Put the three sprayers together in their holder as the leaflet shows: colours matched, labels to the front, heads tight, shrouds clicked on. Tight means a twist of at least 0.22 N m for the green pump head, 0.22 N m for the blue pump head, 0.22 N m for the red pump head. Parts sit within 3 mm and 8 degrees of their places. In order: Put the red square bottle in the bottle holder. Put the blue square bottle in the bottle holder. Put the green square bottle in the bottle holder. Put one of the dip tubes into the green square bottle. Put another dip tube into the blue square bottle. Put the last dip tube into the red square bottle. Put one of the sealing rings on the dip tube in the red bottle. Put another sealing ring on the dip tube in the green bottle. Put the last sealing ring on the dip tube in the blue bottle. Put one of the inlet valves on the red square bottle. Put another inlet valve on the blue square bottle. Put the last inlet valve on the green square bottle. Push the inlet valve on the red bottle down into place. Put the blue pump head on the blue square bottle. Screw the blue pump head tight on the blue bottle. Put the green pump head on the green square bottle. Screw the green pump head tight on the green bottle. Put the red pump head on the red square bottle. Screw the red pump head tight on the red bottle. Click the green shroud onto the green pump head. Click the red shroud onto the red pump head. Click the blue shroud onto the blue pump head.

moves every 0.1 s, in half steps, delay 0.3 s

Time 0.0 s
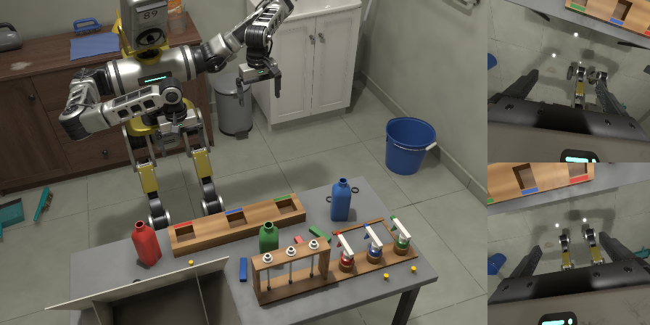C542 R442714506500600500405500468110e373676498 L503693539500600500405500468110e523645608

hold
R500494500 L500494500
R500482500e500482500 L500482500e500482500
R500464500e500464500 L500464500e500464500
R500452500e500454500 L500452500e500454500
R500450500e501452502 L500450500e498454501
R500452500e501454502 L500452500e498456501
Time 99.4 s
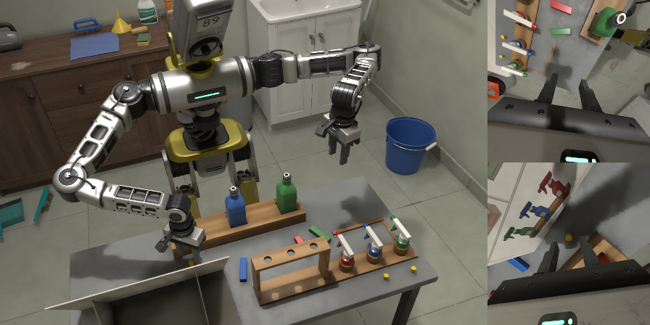C542 R446764441499600500408499539040e377693453 L564710486500600500454500589042e588668553

L550494504
L530496501
L514498501
hold
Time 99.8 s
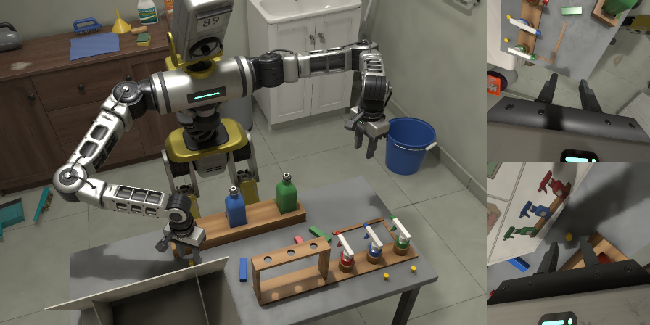C542 R446764441499600500408499539040e377693453 L580708488500600500454500589042e587669558

hold
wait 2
R498510501
R498522501
R498530501
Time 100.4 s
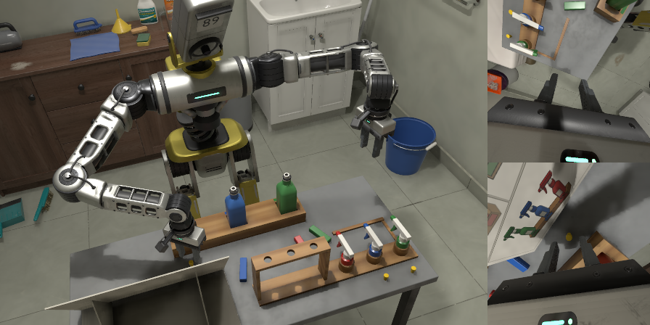C542 R446764441499600500408499539040e377693453 L582708488500600500454500589042e587669558

R500532500
R500526500
R501518502
hold
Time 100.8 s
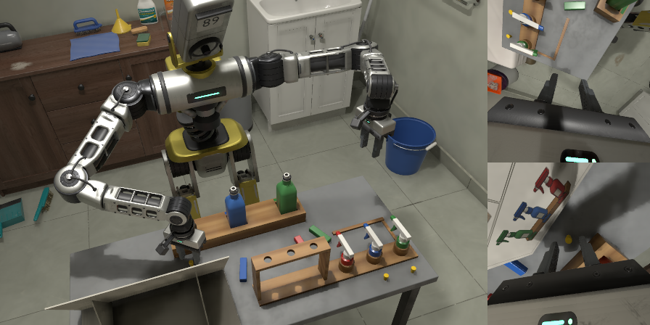C542 R445769442499600500408499539040e377695453 L582708488500600500454500589042e587669558

R500502500
hold
R499500498500500500470
hold
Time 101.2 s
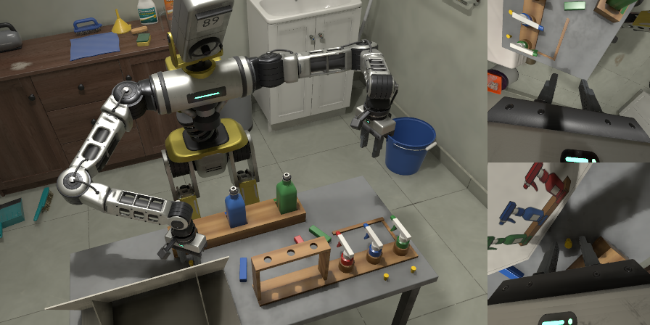C542 R446772442499600500408499539040e378696454 L582708488500600500454500589042e587669558

R500500500
hold
hold
hold
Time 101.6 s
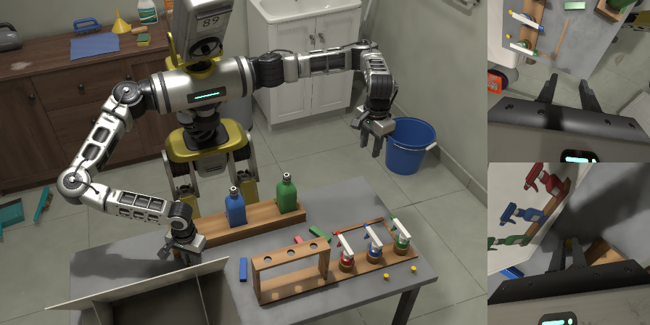C542 R446772442499600500408499539013e378696454 L582708488500600500454500589042e587669558

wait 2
R500482500
R500460500
R500432500
R500410500
R500394500
R499386503
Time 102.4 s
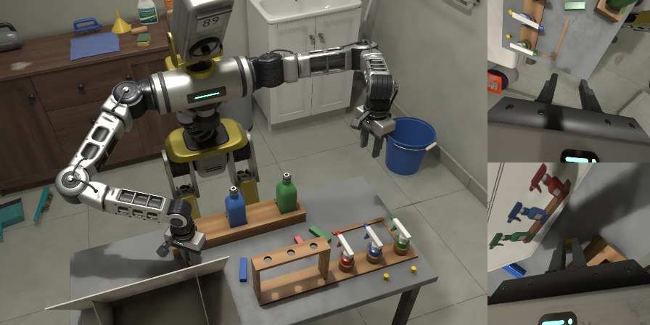C542 R446766442499600500408499539013e376693453 L582708488500600500454500589042e587669558

R495386516500492500500
R490394535500482500500
R483414557502472499500
R480436571503466501500
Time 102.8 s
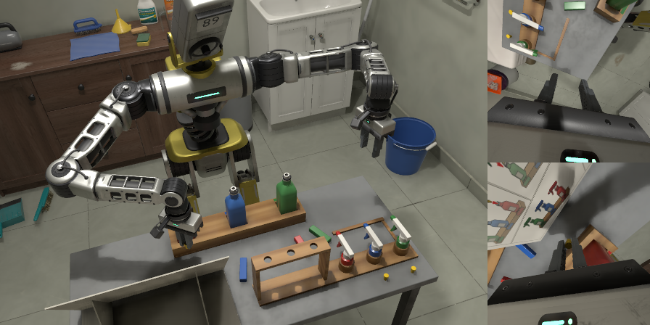C542 R445743442500600500408500538013e374683452 L582708488500600500454500589042e587669558

R479456566501466502500
R484470554500472500500
R491482537502482499500
R494490522502490499500
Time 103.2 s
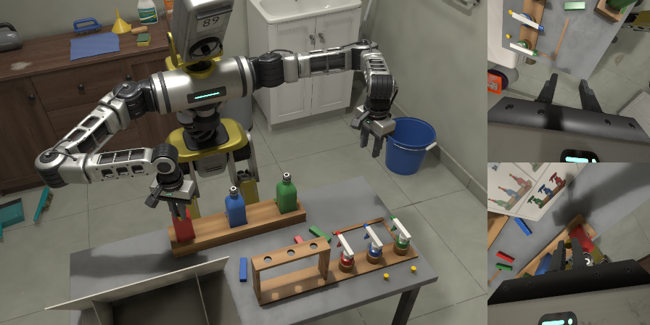C542 R442726455500600500402500518013e370677454 L582708488500600500454500589042e587669558

R497498511
R499504503501498502500
hold
R500502500
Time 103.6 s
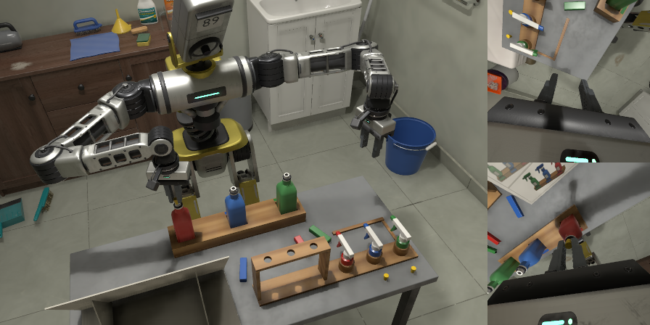C542 R440722461501600500400501506013e368676454 L582708488500600500454500589042e587669558

hold
hold
hold
R501502502
R499502507
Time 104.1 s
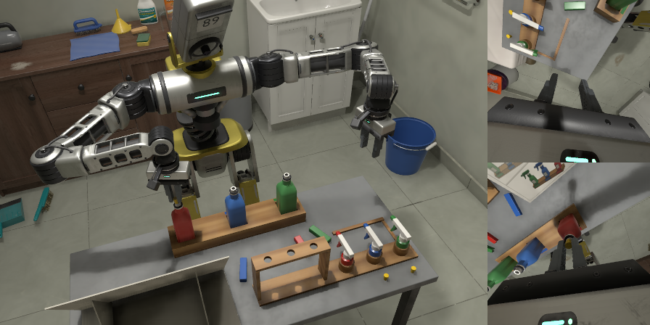C542 R440722462500600500400500506013e369676454 L582708488500600500454500589042e587669558

R500504512
R500504512
R500506509
R500508504
R501510502
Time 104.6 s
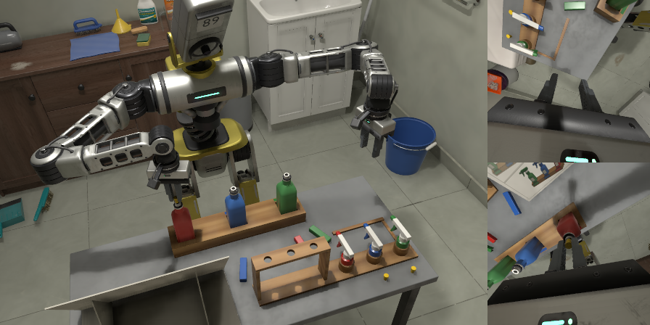C542 R440723464500600500400500506013e369676454 L582708488500600500454500589042e587669558

R501512502
R500512500
R500512500
R500512500
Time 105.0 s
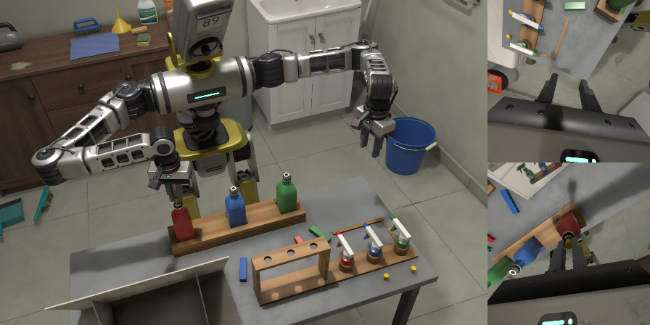C542 R440725464500600500400500506013e369678454 L582708488500600500454500589042e587669558

R500512500
hold
R500500500
hold
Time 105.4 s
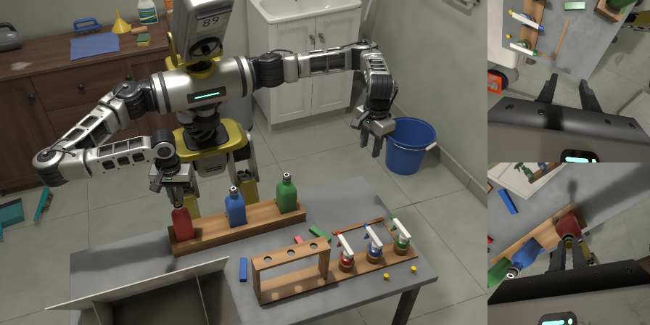C542 R440728464500600500400500506013e369679454 L582708488500600500454500589042e587669558

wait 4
R500500500500500500521 L499508487
R500498500 L499520469
R500482500 L500534445
R496464497 L499544428
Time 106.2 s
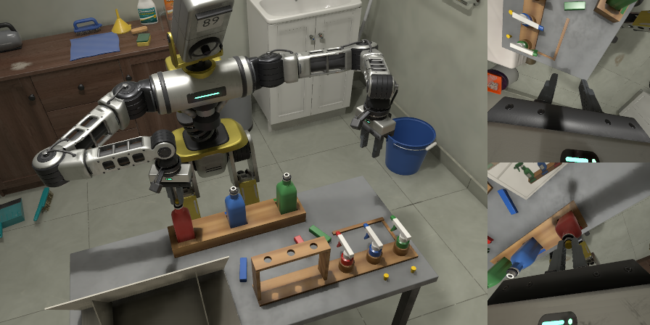C542 R440728464500600500400500506013e369679454 L581709486500600500454500589042e587669557

R478450485499510498500 L498552414
R456448470500522500500 L498558405
R430460452500532500500 L497558403
R412474439500540500500 L498554410e481510415
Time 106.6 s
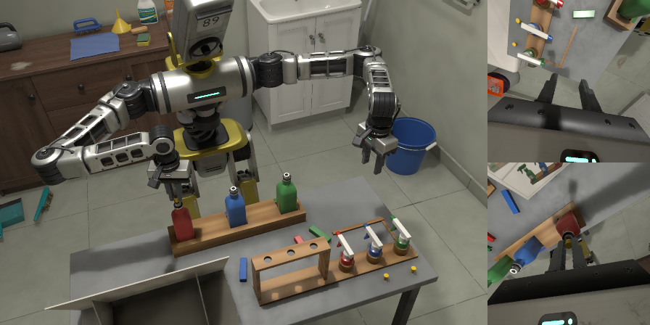C542 R438721463500600500400500508030e367676455 L581717473500600501454499589042e587669544

R402480433500546500500 L499546423e479510429
R402482433500546500500 L498536439e480508443
R402482433500546500500 L499526457
R402482433498544501500 L501516472
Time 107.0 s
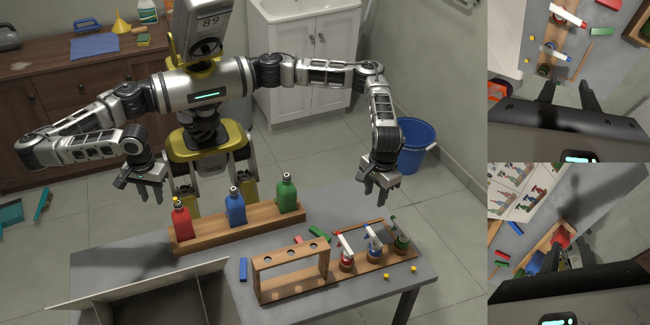C542 R421714451501600500407501536034e351673468 L581728454500600501454499589042e583671526

R406484437498542501500 L500508488498500501500
R415484442501540502500 L500502496
R427488451501534502500
R444490460498526501500
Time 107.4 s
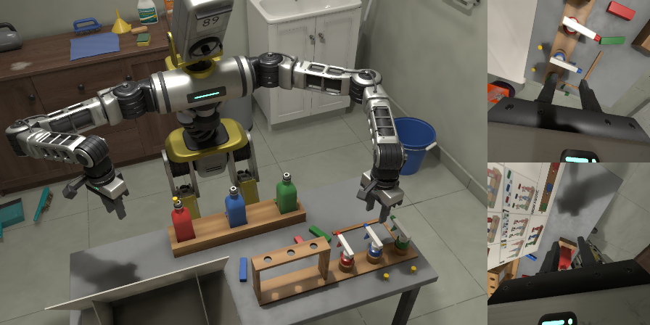C542 R400710437501600500423501564034e343672480 L580733447500600500454500589042e581673519

R462494473498518501500
R477496483498512501500
R489498492
hold
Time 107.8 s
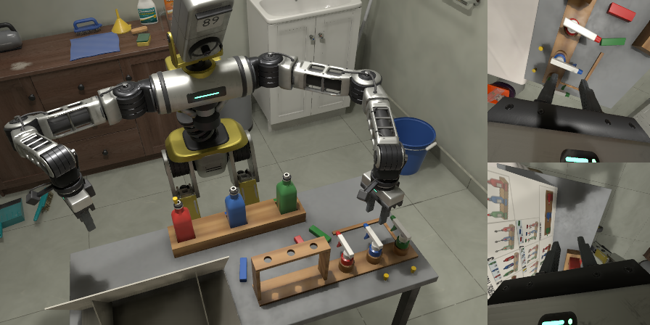C542 R387708429501600500438501578034e342672482 L580733447500600500454500589042e581673519

hold
R500500500
hold
B498500506
B493500516
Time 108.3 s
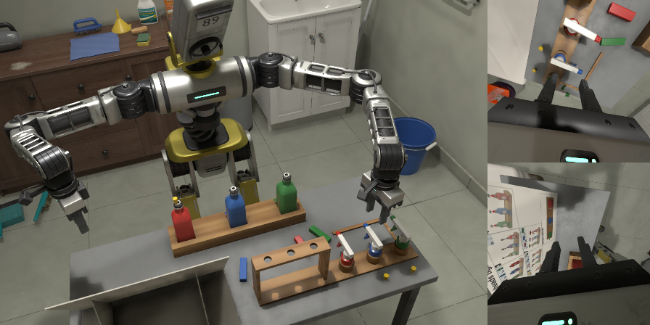C542 R385708428500600499440501580034e341672482 L580733447500600500454500589042e581673519

B488500529
R503498501 L502500504 B483499540
L502500504 B479499550
R502500499 B475499559
B472499566
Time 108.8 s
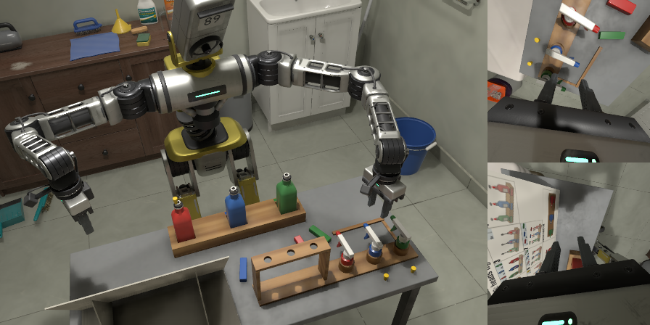C542 R392708427500600499435501576034e345672478 L585733458500600500449500586042e581673533

L501500502 B470498572
R500500500 B469497576
B468497579
B467498579
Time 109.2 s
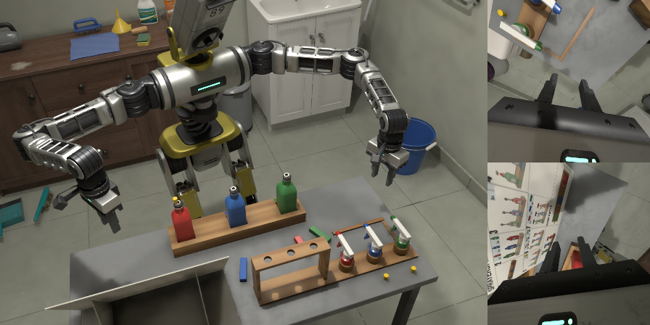C542 R411708427500600499422501563034e356672468 L595733494500600500434500575042e577673569

B467498578
B469498575
B471498570
B474498563
